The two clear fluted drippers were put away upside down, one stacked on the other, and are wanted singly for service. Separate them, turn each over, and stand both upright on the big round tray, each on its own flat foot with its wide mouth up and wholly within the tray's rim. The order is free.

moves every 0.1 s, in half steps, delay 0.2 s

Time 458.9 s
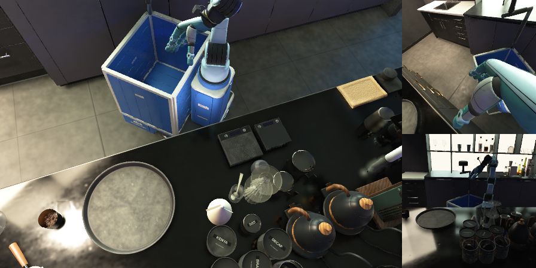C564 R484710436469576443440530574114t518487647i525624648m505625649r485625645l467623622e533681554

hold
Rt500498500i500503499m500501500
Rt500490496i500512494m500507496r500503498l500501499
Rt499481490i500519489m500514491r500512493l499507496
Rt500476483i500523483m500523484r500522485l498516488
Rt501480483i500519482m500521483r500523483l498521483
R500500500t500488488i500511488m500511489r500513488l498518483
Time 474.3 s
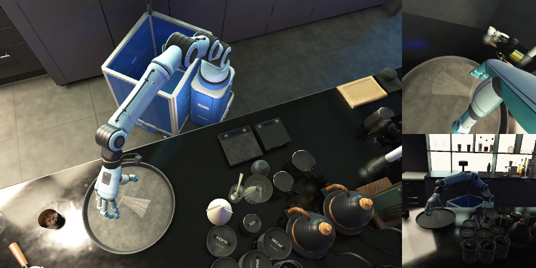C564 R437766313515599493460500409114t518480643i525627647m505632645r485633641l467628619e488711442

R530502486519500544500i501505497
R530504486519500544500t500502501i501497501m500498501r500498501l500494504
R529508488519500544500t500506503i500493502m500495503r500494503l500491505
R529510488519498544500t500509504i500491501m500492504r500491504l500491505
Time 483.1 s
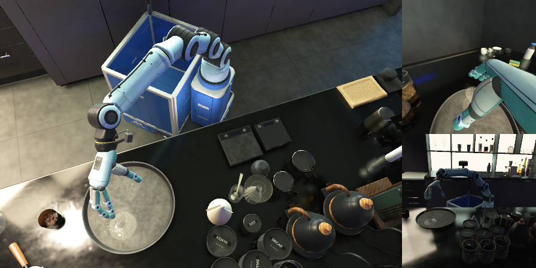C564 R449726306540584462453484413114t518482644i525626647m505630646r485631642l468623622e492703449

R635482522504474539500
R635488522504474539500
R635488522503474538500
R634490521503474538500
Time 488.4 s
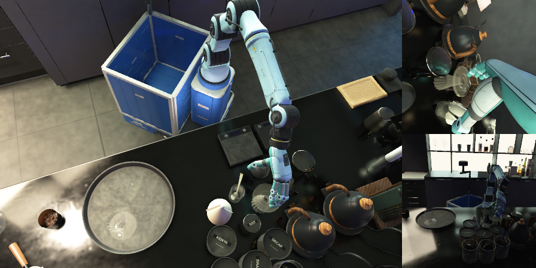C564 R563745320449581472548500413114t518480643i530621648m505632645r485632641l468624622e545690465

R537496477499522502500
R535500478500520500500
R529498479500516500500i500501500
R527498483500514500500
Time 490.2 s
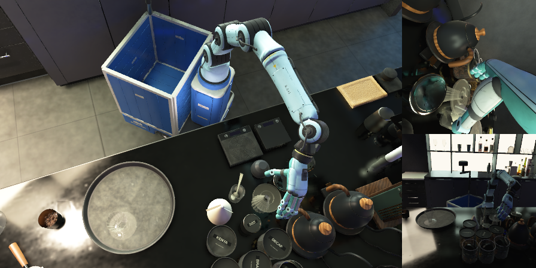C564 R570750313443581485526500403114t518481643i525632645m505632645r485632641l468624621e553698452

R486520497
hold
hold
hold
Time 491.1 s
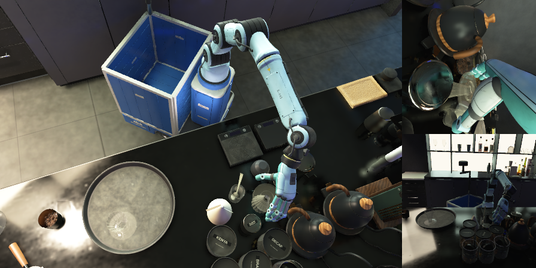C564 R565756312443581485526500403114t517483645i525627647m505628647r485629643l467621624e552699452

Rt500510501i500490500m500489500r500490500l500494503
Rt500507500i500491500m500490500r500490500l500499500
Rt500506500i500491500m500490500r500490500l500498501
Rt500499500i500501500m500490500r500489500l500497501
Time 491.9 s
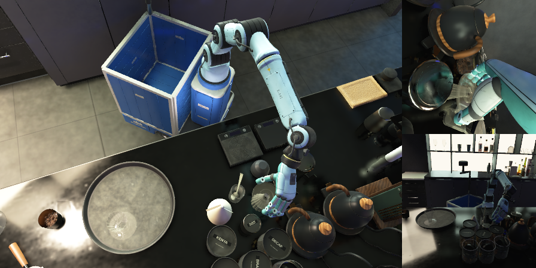C564 R565756312443581485526500403097t518496648i525611649m505611649r485605645l467609629e552699452

R500466500t500514501i499490501m500495500
R500432500i500490501
R500396500
R499378502501502498500
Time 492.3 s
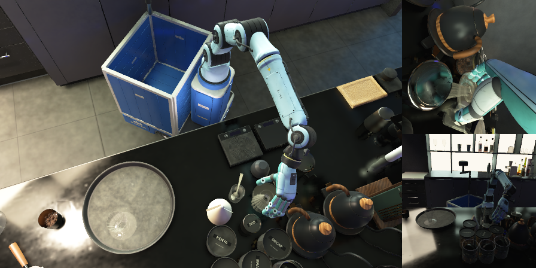C564 R565753312443581485526500403095t518499648i525612649m505612649r485606645l467609629e552698452

R497366501500504491500
R493362501499508481500
R477364501499510472500
R459372505497512467500
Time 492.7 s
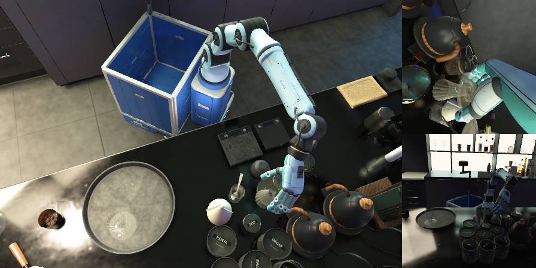C564 R565732312445582486524499403095t518499648i525611649m505612649r485606645l467609629e552698451

R426394511497514467500
R398422513497514467500
R373458516497514467500
R364484518496514464500
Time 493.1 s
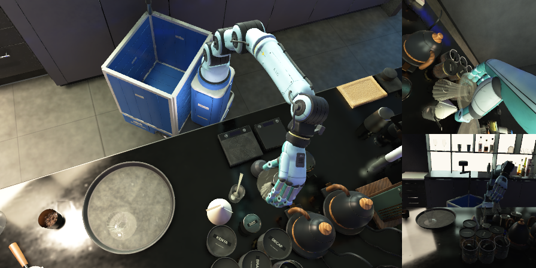C564 R557711313461591488516494401095t518499648i525611649m505612649r485606645l467609629e545697449

R361504519496514464500
R360512521496514466500
R360516521497514467500
R360518521497514467500
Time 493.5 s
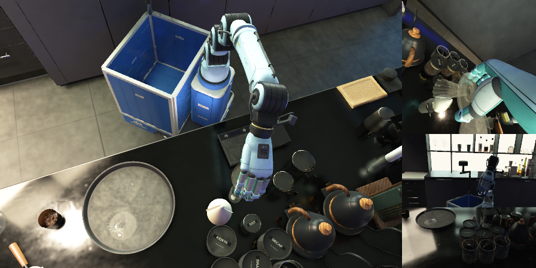C564 R534709316481598489506490401095t518499648i525611649m505612649r485606645l467609629e532691456

R360518521497514467500
R360518521497514467500
R360518521497514467500
R360518521497514467500
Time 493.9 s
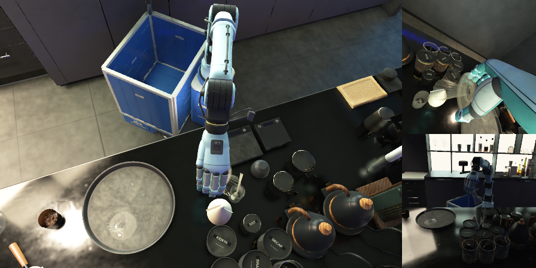C564 R510712320501599488495488401095t518499648i525611649m505612649r485606645l467609629e520689461

R360520521498514465500
R360524521498514465500
R363528520498514465500
R364532521496514466500
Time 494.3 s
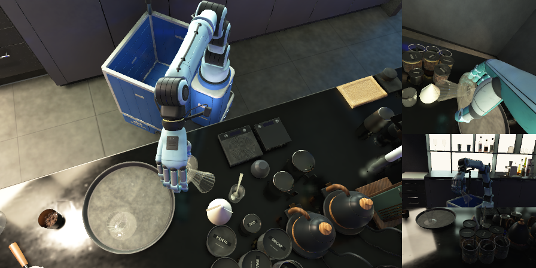C564 R486715323521597485484488402095t517499648i525611649m505612649r485606645l467609629e508691461

R367540520496514466500
R369552521497514467500
R377564518497514467500
R390582516498514465500
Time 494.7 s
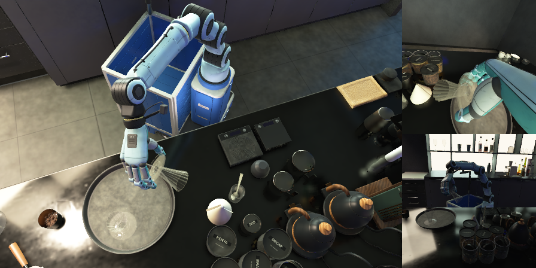C564 R463721326539590481474491404095t517499648i525611649m505612649r485606645l467609629e496695460

R413602515498514465500
R435620511497514467500
R457630509497512471500
R469632506497510476500t502513501
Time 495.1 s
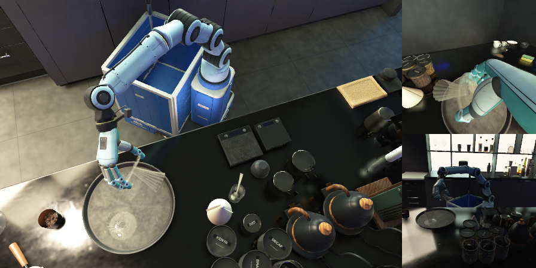C564 R445736329556579476465496407095t517499648i525611649m505612649r485606645l467609629e485701459

R482622504
R490606502
R496580503
R499558502
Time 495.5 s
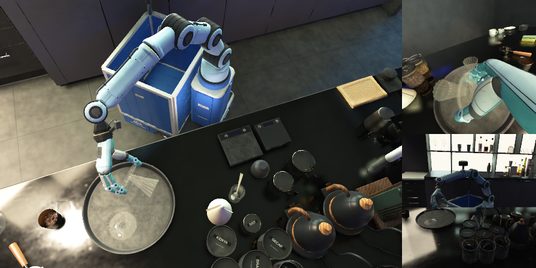C564 R441759329564571471460500408095t518499648i525611649m505612649r485606645l467609629e481705458

R500532500
R500514500
hold
hold
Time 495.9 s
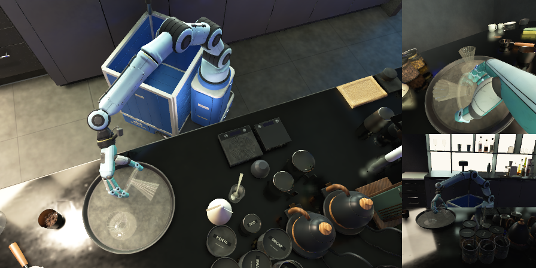C564 R440768329564571471459500409095t518499648i525611649m505612649r485606645l467609629e480707457

R500500500501500498500t500507501i500496501m500498500
Rt499500500i500500501m499500500
Ri500501500m500501500r500501500l500501500
Rt500499500m500501500
Rm500501500r500502500l500501500
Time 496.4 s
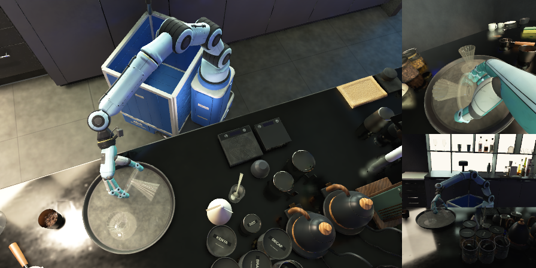C564 R440768330565571471459500409098t518497648i525613650m504612649r485606645l467609629e480707457

Rt500499500i500501500m500502500r500502500l500501499
Rt500496500i500505500m500505500r500506500l500504498
Rt500492499i500510500m500509500r500511500l500508496
Rt500493499i499505500m500508500r500514500l500508497
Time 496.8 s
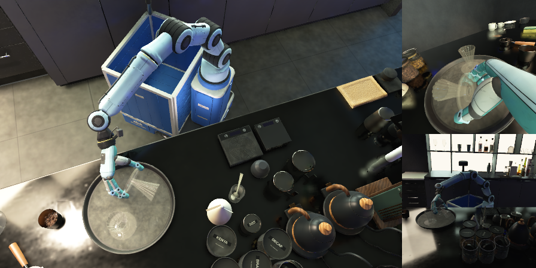C564 R440768330565571471459500409101t518495648i525614649m504614649r485609645l467609629e480707457

Ri499503500l499512494
Ri500502500l499508496
Rl499506497
R502498501502500505500t500497498i500503498m500504498r500504498l499505497
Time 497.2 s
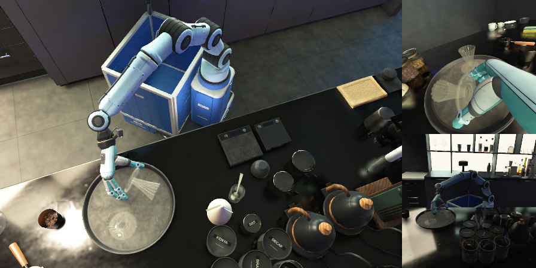C564 R440769330565571471459500409114t518487647i525623649m504623649r485624645l467619624e480707457

R503494499507500517500t500493497i500512495m500508497r500507496l500507495
R506488497513500527500t499492496i500509495m500508496r500507496l500507495
R511486497515500535500t500496498i500507496l499508495
R514486494517500541500t500499499i500504497l499504497
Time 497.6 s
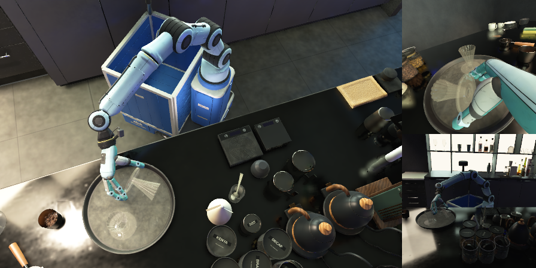C564 R440768330561575473459500409114t518483645i525627647m504629647r485629642l467624622e482706457

R518484492518500543500i500504497l499503498
R521486491519500544500t501500499i500505497
R524490490519500544500t500500499i501505497
R526492489519500544500i501505497l500499500
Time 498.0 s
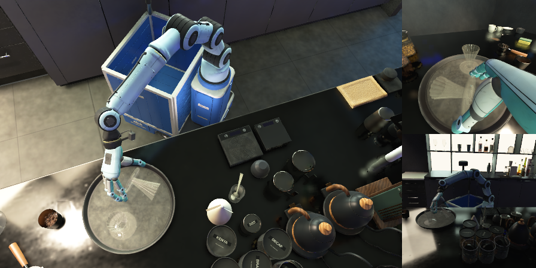C564 R442767329541589482459500409114t518481643i524627647m504632645r485632641l466630618e489701457

R526496489519498544500t499499500
R527496487521498545500i500505497
R529496488519500544500i500505497
R530500486519500544500i500505497
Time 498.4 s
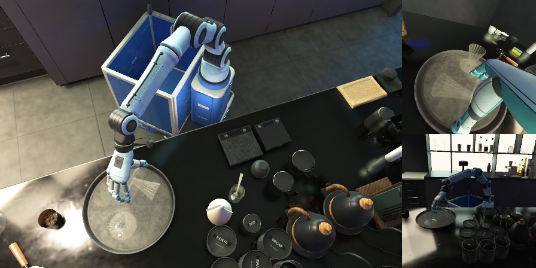C564 R445766327515599493459500409114t518480643i525627647m504632645r485632641l466629618e497699456

R529504488519500544500i500505497
R527506487519500544500t500503502i500494502m501497502r500498502l500496503
R527508487519500544500t500507504i500491502m501493504r500494504l500493505
R527510487519500544500t500510505i500490501m500490504r500491504l501492506
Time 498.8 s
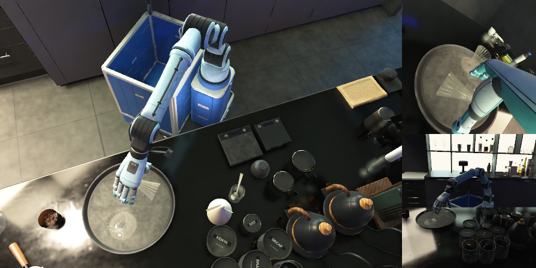C564 R449766326489599505459500409114t518480643i525626647m504632645r485632641l466629618e505699453

R526512489521498545500t500511503i501492499m500489502r500490502l501492505
R524512490521498545500t500511501m500490500r500490501l501492504
R521514491519500544500t500508500i500495499m500490500r500490500l500493504
R518516492519500542500t500507500i500496500m500490500r500489500l500492503
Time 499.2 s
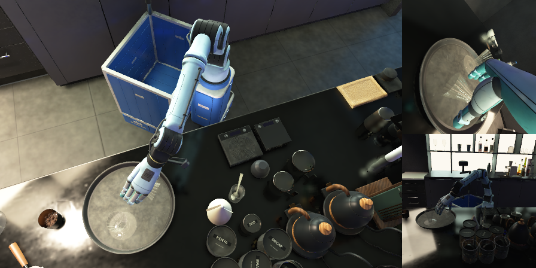C564 R452767324463591517460500409105t518492648i525611650m505619649r485621645l467619625e512701448

R514516494519500542500t500506500i500495500m500490500r500489500l500492503
R512512495517500536500t500506500i500496500m500495500r500496500l500497501
R509512496515500531500t500506500m500496500r500496500l499500500
R505508498509500521500t500501500m500499500
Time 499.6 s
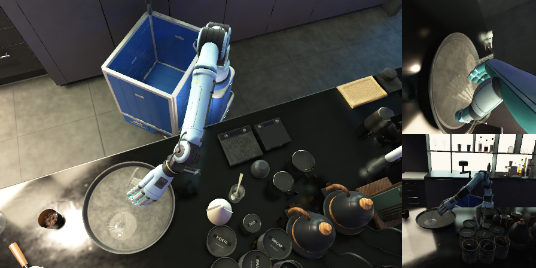C564 R454769323441576526459500409087t518502648i525605649m505607649r485607645l468605630e517705442

R503504499505500512500t500505500i500497500m500498500
R499500502502500505500t500502500i500499500
Rt500504500i500499500
Rt500501500i500501500
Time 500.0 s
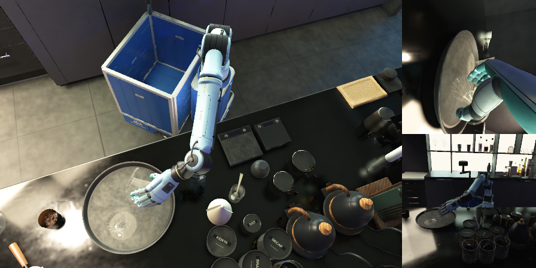C564 R455770323432567530459500409079t518507648i525602649m505604649r485604645l468604631e519707440

hold
Rt500504500i500496500m500497500r500497500l500500499
Rt500507500i500492500m500493500r500493500l500497499
Rt500510500i500490500m500490500r500491500l499495499
Rt500510500i500490500m500490500r500490500l499494499
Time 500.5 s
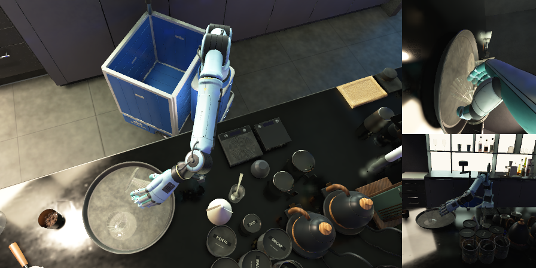C564 R455770323432567530459500409073t518510648i525600649m505602649r485602645l468602631e519707440

Rt500511500i500490500m500490500r500489500l499493499
Rt500510500i500489500m500490500r500489500l500491500
Rt500497500i500499500m500489500r500489500l500490500
Rt500502499i500498499m500502500r500496500l500494500
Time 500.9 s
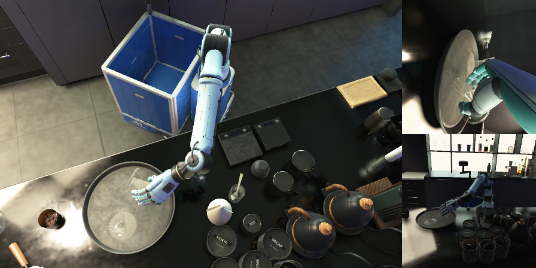C564 R455770323432567530459500409049t518522648i525588649m505589649r485589645l467593630e519707440

Rt501512498i500495498m500503499
Rt502520497i500492499m500502499
R500488500497500496500i499490498m500497499
R497470501495500488500t501517497i499486498m500495499r500499500l500499500
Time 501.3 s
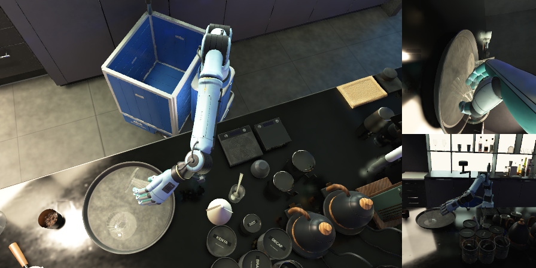C564 R455770323432567530459500409047t518523648i525588649m505587649r485583645l467585630e519707440

R496456503490500476500i499485498m500494499r500498500l500498500
R494454503486500467500
R493460505484500462500t501517497
R491464504483500459500l500499500
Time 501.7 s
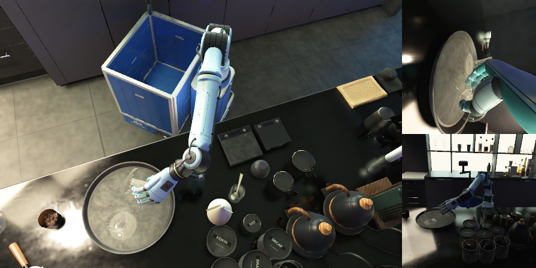C564 R454766323438574528459500409044t518525648i525587649m505586649r485581645l467584630e517704443

R490468506481500458500
R490470506481500458500
R488472505481500458500
R488476505481500458500
